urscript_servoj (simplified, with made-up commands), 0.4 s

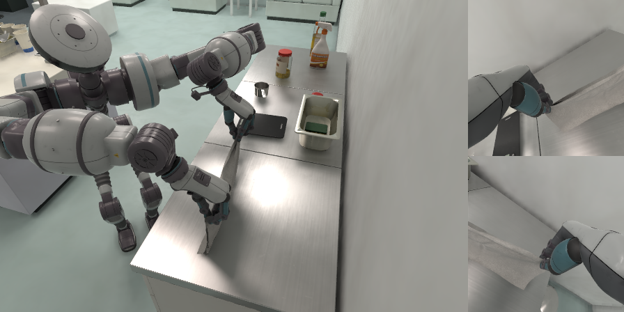R joints 151 13 -104 72 110 -53 9, 864 172 183, -1 0 -100, 65 76 -1, 0, tips 22 46 154, 31 62 155, 6 58 153. L joints 1 109 57 128 78 -102 97, 601 395 183, 0 -1 -100, -65 -76 0, 0, tips 19 -48 154, 31 -60 154, 4 -59 154. Torso joints 274. Camera 1319 -6 805, -67 35 -66, 47 88 0
right: servoj([2.6294, 0.2184, -1.8233, 1.2623, 1.9264, -0.9231, 0.1596])
right: rq_move(255)
right: set_thumb([0.022, 0.046, 0.154])
right: set_index([0.031, 0.062, 0.155])
right: set_middle([0.006, 0.058, 0.153])
left: servoj([0.0141, 1.8996, 0.9998, 2.2412, 1.3586, -1.7838, 1.7006])
left: rq_move(255)
left: set_thumb([0.019, -0.048, 0.154])
left: set_index([0.031, -0.060, 0.154])
left: set_middle([0.004, -0.059, 0.154])
set_torso([0.274])

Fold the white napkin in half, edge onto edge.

right: servoj([2.5542, 0.1071, -1.8214, 1.0970, 1.9187, -0.9062, 0.1035])
right: set_thumb([0.026, 0.085, 0.136])
right: set_index([0.028, 0.037, 0.143])
right: set_middle([0.007, 0.049, 0.147])
left: servoj([-0.0434, 1.8586, 0.9491, 2.1724, 1.2467, -1.6965, 1.6273])
left: set_thumb([0.026, -0.088, 0.136])
left: set_index([0.028, -0.037, 0.143])
left: set_middle([0.007, -0.049, 0.148])
